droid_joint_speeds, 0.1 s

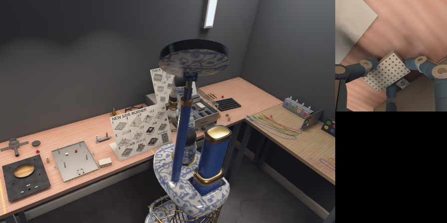R joints 5 20 -18 126 11 36 45, 395 -128 31, -1 0 -100, 24 -97 -1, 49, tips 0 -32 146, 28 17 146, -28 17 146. Torso joints 510. Base. Camera -814 814 1202, 66 -49 -57, -55 -83 8

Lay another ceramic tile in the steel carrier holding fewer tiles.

[-0.04, -0.14, -0.05, -0.01, -0.08, 0.14, 0.05, 0.76, 0.000, 0.000, 0.000, 0.000, 0.000, 0.000, 0.000, 0.000, 0.000, 0.001, 0.000, 0.000, 0.00]
